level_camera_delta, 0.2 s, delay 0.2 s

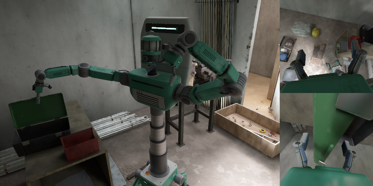R -872 708 1474, -32 94 -7, 38 6 -92, 92. L 60 336 859, -64 67 -37, -68 -28 68, 116. Base. Camera 1007, -3 43 90, 100 6 0

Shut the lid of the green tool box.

R513501470506500503500 L500500500500500500500 B500500500
